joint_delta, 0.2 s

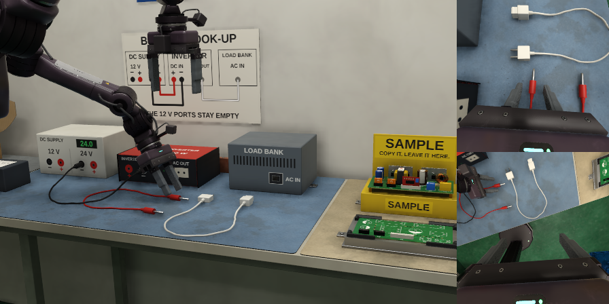R joints -16 136 24 119 -66 37 144, 417 -299 343, 0 0 -100, 0 -100 0, 110. L joints 78 -3 -119 45 -32 23 -110, 590 -111 34, 6 -49 -87, -99 -13 0, 43. Torso joints 807. Base. Camera -481 -1103 468, 78 58 -23, 59 -81 -4

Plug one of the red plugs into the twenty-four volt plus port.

L483481491465509507496500 B500500500
